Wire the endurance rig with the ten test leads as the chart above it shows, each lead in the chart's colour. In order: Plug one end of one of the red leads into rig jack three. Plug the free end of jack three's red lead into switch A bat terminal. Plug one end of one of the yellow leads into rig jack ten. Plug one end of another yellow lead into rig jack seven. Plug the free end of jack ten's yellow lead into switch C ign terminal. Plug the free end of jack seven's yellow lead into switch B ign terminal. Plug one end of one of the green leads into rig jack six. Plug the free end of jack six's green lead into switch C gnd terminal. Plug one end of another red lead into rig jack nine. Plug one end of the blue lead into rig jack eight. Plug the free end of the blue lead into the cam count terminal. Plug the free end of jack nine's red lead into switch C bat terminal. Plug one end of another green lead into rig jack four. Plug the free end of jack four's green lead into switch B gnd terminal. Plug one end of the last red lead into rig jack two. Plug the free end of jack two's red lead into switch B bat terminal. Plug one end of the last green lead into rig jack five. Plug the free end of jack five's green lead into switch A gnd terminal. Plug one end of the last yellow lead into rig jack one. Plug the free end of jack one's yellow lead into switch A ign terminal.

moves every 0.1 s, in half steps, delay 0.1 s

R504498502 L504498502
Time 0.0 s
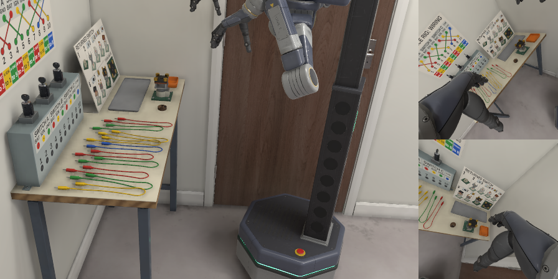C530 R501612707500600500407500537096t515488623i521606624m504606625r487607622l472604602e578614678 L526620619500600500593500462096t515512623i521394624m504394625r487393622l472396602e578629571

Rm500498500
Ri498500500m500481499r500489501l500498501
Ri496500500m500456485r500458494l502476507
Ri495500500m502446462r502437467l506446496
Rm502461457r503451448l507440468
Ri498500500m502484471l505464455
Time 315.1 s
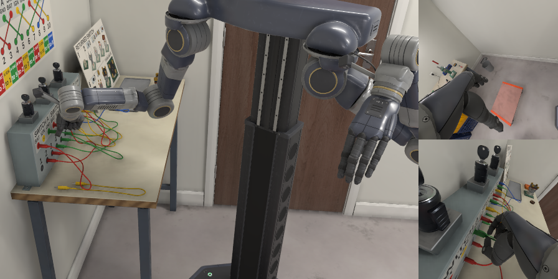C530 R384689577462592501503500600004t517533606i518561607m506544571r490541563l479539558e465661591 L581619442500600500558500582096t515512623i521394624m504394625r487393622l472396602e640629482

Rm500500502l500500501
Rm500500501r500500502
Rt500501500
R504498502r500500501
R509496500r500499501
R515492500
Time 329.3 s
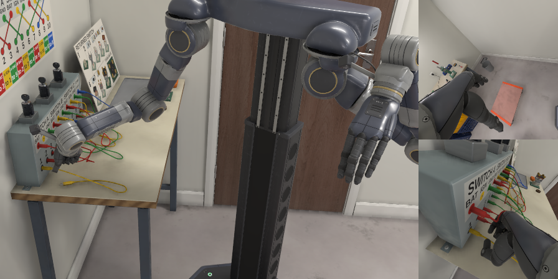C530 R388706553463593499498500600006t518532606i518562608m506544574r490540566l478539560e459661583 L581619442500600500558500582096t515512623i521394624m504394625r487393622l472396602e640629482

hold
R501498503
R501498503
hold
hold
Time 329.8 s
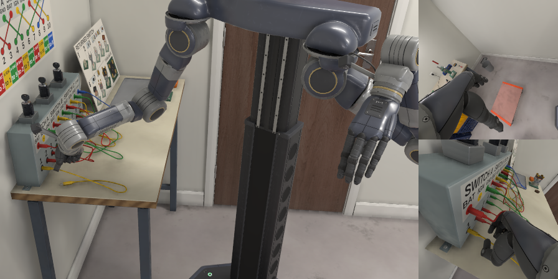C530 R388706553463593499498500600006t518532606i518562608m506544574r490540566l478539560e459661583 L581619442500600500558500582096t515512623i521394624m504394625r487393622l472396602e640629482

hold
R511478501500496500500t500504500i501495500
R522452501500494500500
R519428502501490498500i501495500
R512422497502484496500t500502500i500495500
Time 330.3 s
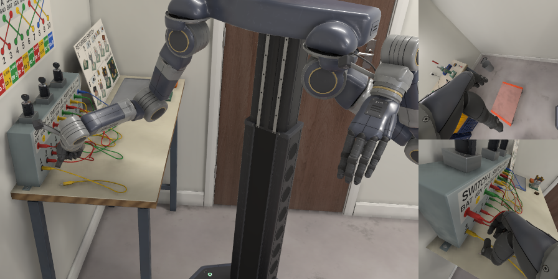C530 R390699553463593498495500600000t518535606i519558608m506544574r490540566l478539560e460660586 L581619442500600500558500582096t515512623i521394624m504394625r487393622l472396602e640629482

R523470480500482496500i500495500
R535532461500482496500t500502500i500495500
R535572461502482496500t500502500i501495499
R526586472502482496500t500503500i501495499
R515580487500482496500t500504500i500498499
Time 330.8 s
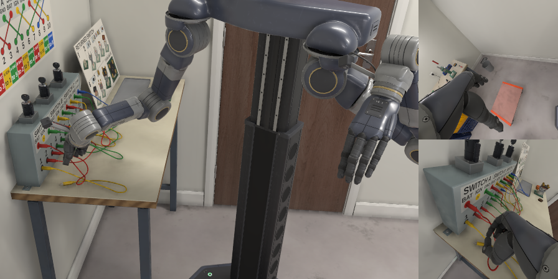C530 R398702545468594493478499598000t518538606i519551608m506544574r490540566l478539560e465663585 L581619442500600500558500582096t515512623i521394624m504394625r487393622l472396602e640629482

R505568498500482496500t500505500i500501500
R501548503500482496500i500497499
R498528504500484496500t500505499
R499512502t500505499
R501502503501498498500t501506499i501496498
